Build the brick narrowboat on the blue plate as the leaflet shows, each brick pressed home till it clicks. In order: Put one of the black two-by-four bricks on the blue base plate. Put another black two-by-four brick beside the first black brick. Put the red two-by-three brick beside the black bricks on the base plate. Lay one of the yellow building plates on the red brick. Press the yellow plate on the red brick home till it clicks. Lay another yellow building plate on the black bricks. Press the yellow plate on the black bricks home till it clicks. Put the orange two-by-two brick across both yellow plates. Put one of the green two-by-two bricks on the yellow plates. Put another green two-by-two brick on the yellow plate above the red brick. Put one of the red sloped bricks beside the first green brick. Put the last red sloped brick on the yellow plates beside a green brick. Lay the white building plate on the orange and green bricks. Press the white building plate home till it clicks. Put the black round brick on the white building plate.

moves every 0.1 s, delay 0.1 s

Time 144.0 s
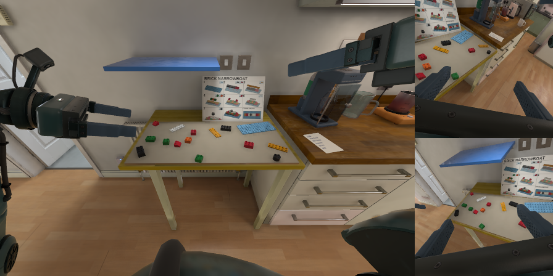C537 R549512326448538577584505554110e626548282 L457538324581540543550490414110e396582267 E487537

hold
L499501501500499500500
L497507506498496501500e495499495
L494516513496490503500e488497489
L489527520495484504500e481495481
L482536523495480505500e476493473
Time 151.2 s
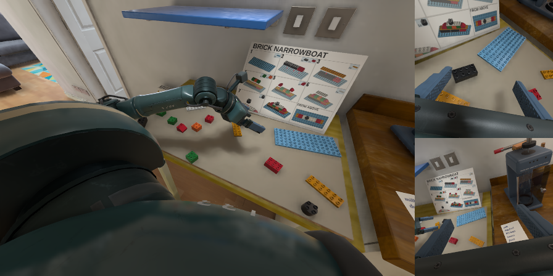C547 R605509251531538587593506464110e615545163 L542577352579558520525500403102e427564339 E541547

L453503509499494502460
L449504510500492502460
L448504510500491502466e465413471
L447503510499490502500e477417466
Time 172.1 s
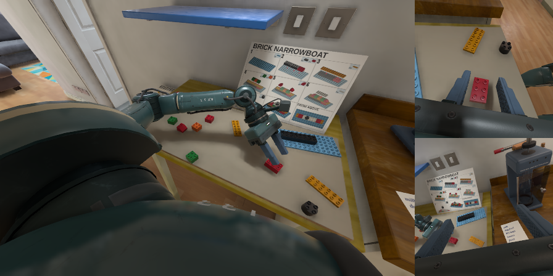C547 R605509251531538587593505464110e615545163 L558588316554562443427501432046e454563348 E541547

L501520500e498504498
L500517501501500499500
L499512501
L499507500500500500500
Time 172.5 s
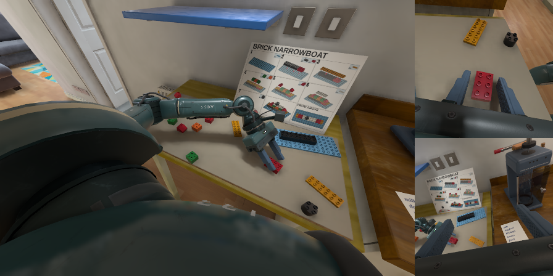C547 R605509251531538587593505464110e615546163 L558596316554562443427502432046e454565347 E541547

L500502500
hold
L500500500500500500460
L500500500500500500460
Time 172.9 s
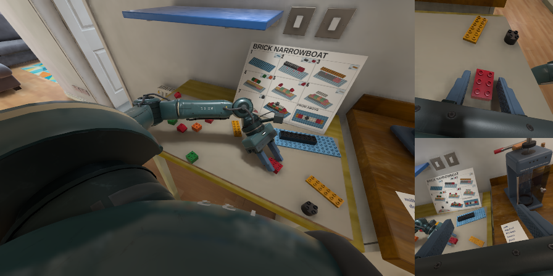C547 R605509251531538587593505464110e615546163 L558597316554562443427502432046e454566347 E541547

L500500500500500500460
L500500500500500500466
hold
hold
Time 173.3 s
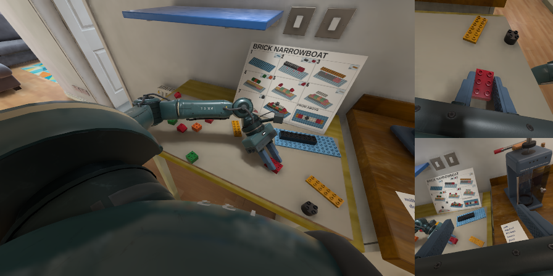C547 R605509251531538587593505464110e615546163 L558597316554562443427502432030e454566347 E541547

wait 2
L501488500
L504476502500499500500
L515472507500495500500
L528475512500491500500
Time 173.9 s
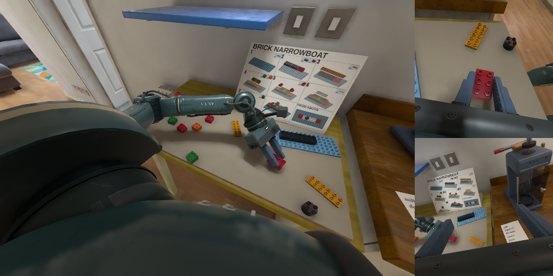C547 R605509251532538587593505464110e615546163 L560590317555562444428502431030e454564347 E541547

L539484518500488500500
L545493521500487500500
L547498521500487500500
L548500522500487500500
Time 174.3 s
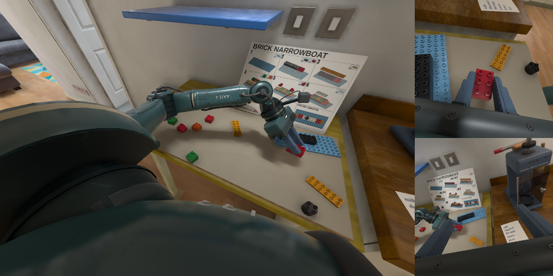C547 R605509251532538587593505464110e615546163 L577584324564562454441501419030e466562349 E541547

L548502522500486500500
L547503522500486500500
L547503522501486499500
L545505522501487500500
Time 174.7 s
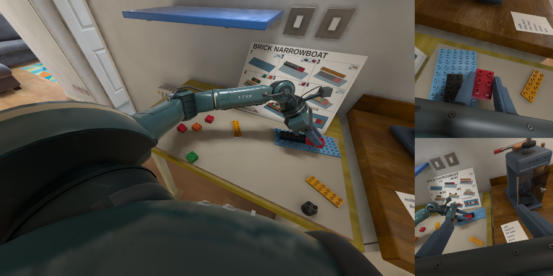C547 R605509251532538587593505464110e615546163 L598584334571562467458500409030e482560346 E541547

L539510519500488500500
L530515514500490500500
L517518509501494499500
L506517504501497499500
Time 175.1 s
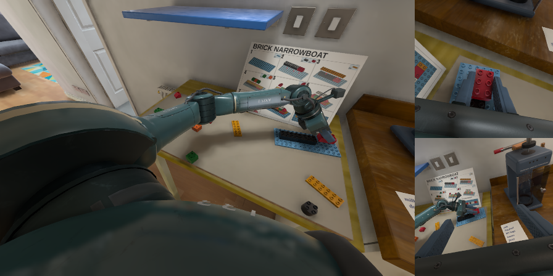C547 R605509251532538587593505464110e615546163 L613589341576562478472500404030e496559341 E541547

L501511501
hold
hold
hold
L498501500500500501500
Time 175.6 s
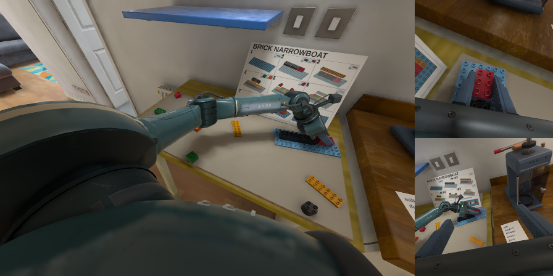C547 R605509251531538587593505464110e615546163 L614593341576561480474501403030e498561339 E541547

L496502500
L497502501
L499503501
L500504501
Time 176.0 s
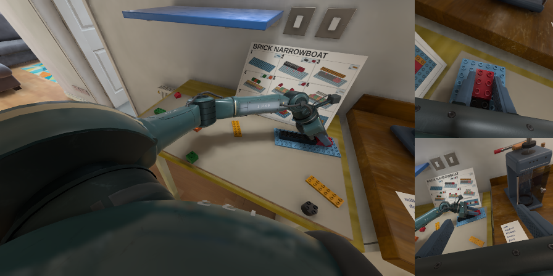C547 R605509251531538587593505464110e615546163 L613593341576562480474501403030e497561340 E541547

L500504500
L500507500
L499511500500500501500
L499515500500500502500
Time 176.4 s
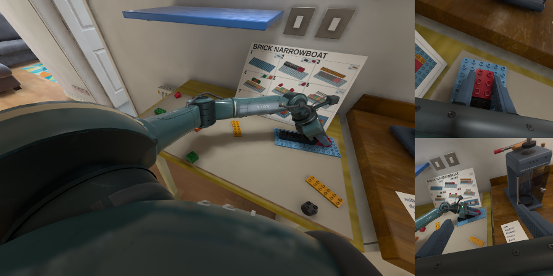C547 R605509251531538587593505464110e616546163 L613594342576561480474501403030e497562340 E541547

L499520500500500503500
L499525500500500504500
L499527500
L499527500500500504500
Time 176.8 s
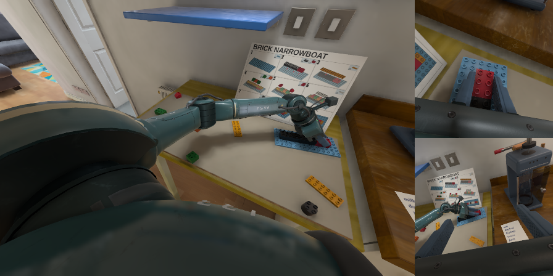C547 R605509251532537587593505464110e616546164 L613595342577561480474501403030e498563340 E541547

L499528500
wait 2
L499517500500500503500
L499507500500500502500
L500504500499500501500
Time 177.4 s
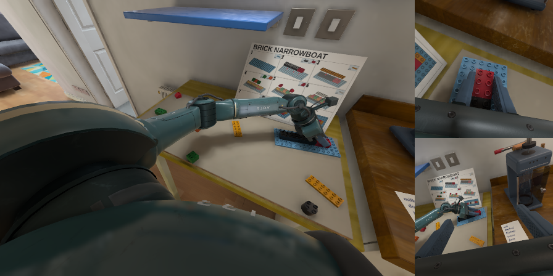C547 R605509251532537587593505464110e616546164 L613595342577561481474501403030e497563340 E541547

L500502500499500501516
L500501500
hold
hold
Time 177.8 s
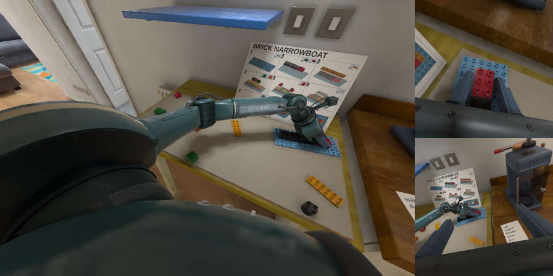C547 R605509251531538587593505464110e615546163 L613595341576562480474501403044e497562340 E541547

L500499500
L500492500
L499484498500501500500
L495479490501505500500
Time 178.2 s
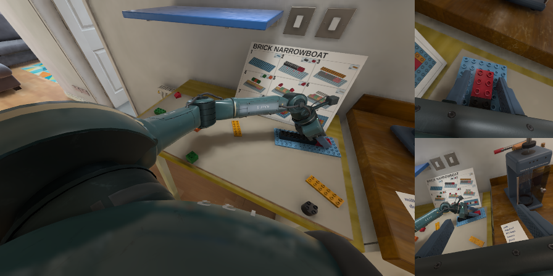C547 R605509251531538587593505464110e615546163 L613594341576562480474500403046e497562340 E541547

L490479480501509500500
L486484470500513501500
L483489465500516501500
L482494462500517501500
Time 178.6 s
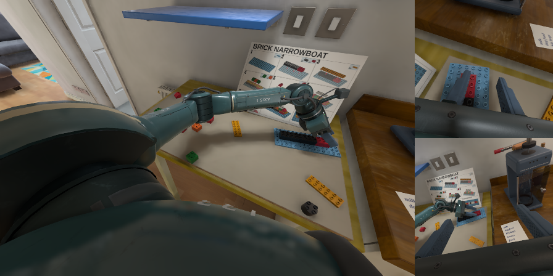C547 R605509251531538587593505464110e615546163 L609585333573562471463501407046e494559342 E541547

L481497462500517501500
L481498462500518501500
L481498462501518501500
L481499462501518501500
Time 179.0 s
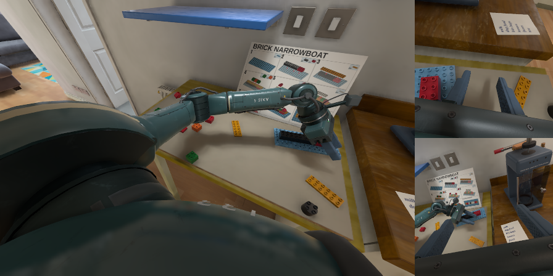C547 R605509251531538587593505464110e615546163 L601583317562564454440501420046e492560343 E541547

L481501463500517501500
L482503466500516501500
L485506471500514500500
L490511481500509500500
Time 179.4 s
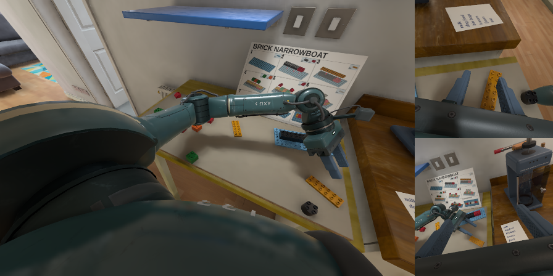C547 R605509251531538587593505464110e615546163 L593584301548565441422501438046e493561342 E541547

L495514490500505500500
L498510496
hold
hold
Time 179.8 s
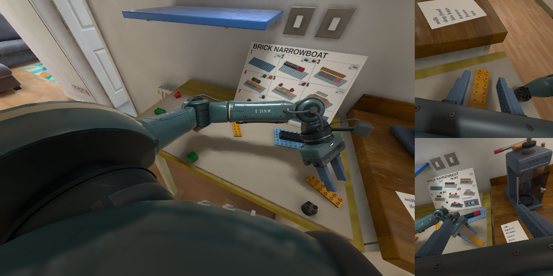C547 R605509251531538587593505464110e615546163 L590588295542565437416501446046e493564341 E541547

hold
L500507500
L499514500
L499519500
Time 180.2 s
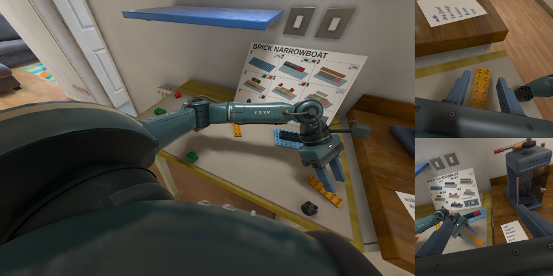C547 R605509251531538587593505464110e615546163 L590590295542565437416501446046e493565341 E541547

L500519501
L500516500
L500512500
L500506500
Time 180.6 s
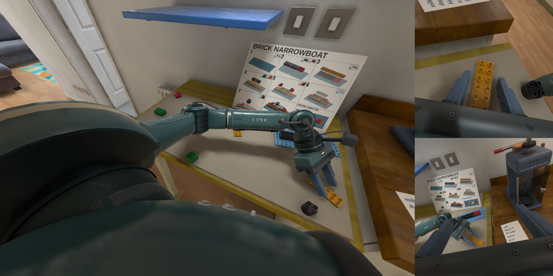C547 R605509251531538587593505464110e615546163 L589598295542565437416501445046e492568339 E541547

hold
hold
L500500500500499501460
L500500500500499501460
L500500500500500500460
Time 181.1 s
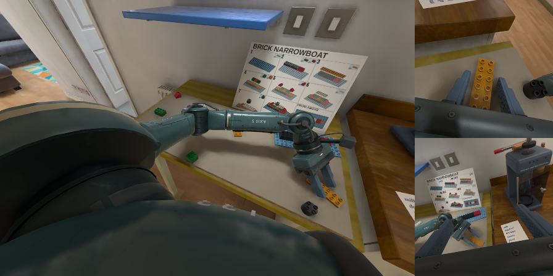C547 R605509251531538587593505464110e615546163 L589599295542565437416501445042e492569339 E541547

L500500500500501500466
L500500500500500500500
hold
hold
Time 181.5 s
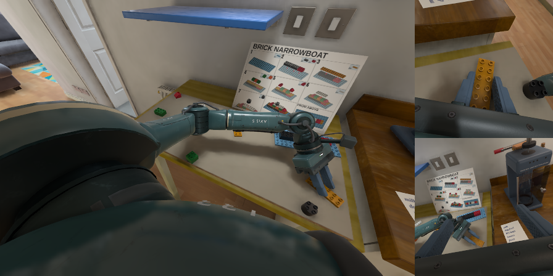C547 R605509251531538587593505464110e615546163 L589599295542565437416501445030e492569339 E541547

hold
L500489501
L501477503500499500500
L506472512501494500500
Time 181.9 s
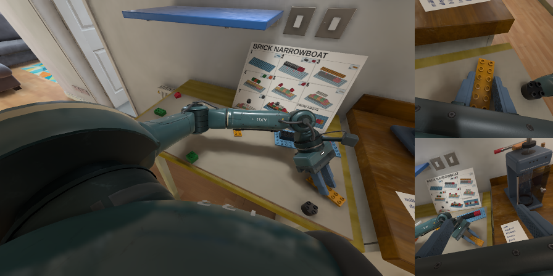C547 R605509251531538587593505464110e615546163 L589595296542565437417501445030e492568339 E541547

L511474522500488500500
L515480532500485500500
L518488537500483500500
L519493539500483500500
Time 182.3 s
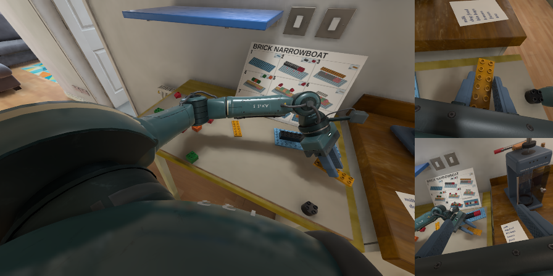C547 R605509251531538587593505464110e615546163 L595585306553566446428501431030e492562342 E541547

L519495540500483500500
L518496540500483500500
L518498540500483500500
L518499540501482500500
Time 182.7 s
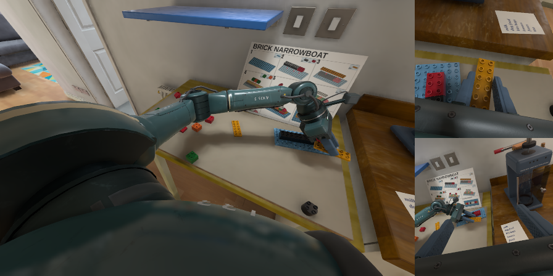C547 R605509251531538587593505464110e615546163 L602583324565565461448500415030e492559343 E541547

L517501539501483500500
L514507534500485500500
L512512527500488499500
L507515516500492499500
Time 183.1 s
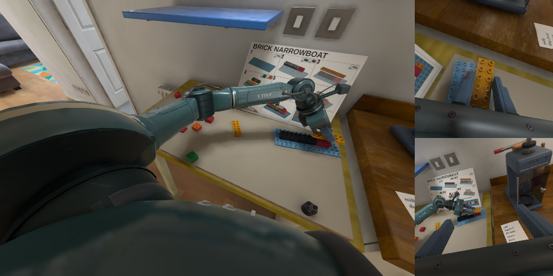C547 R605509251532538587593505464110e615546163 L609585339572565477470500405030e495557342 E541547

L502515506500496500500
L500509500
L500503499
hold
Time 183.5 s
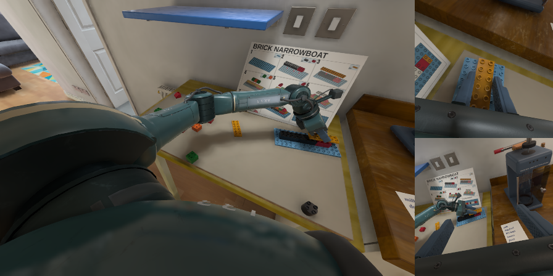C547 R605509251532538587593505464110e615546163 L610590342574565481475500403030e496559341 E541547

hold
L500501500
L500502499
L500502499
L500503500
L500503500
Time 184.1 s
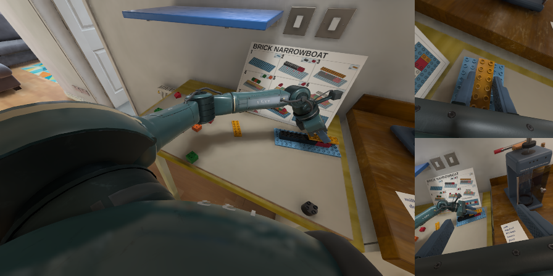C547 R605509251531538587593505464110e615546163 L610590342573565481475500403030e496559341 E541547

L500504500
L500507500
L500510500500500501500
L499514500501500502500
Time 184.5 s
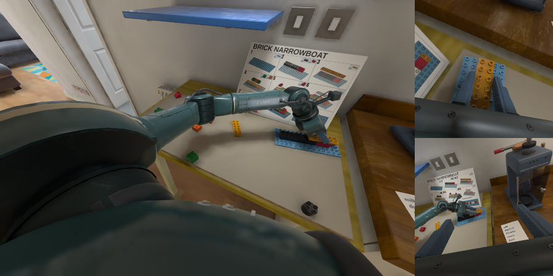C547 R605509251531538587593505464110e616546163 L611591342574565481475501403030e496560341 E541547

L499518500
L499519500500500503500
hold
hold
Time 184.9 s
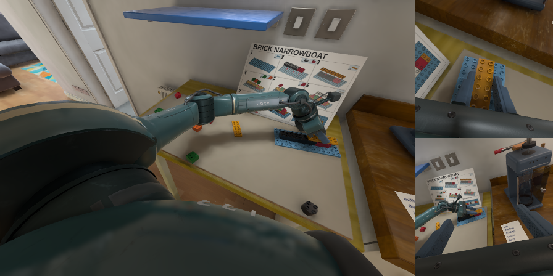C547 R605509251532537587593505464110e616546164 L611591342574564482475502403030e496560341 E541547

L500512500499500502500
L500505500
L500503500
L500501500500500501510
L500501500500500501508
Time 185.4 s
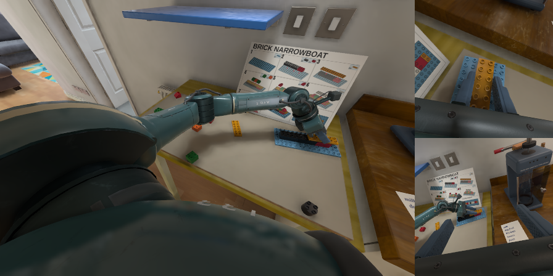C547 R605509251531538587593505464110e615546163 L611591342574565481475501403030e496560341 E541547

hold
hold
L500499500
L500494500
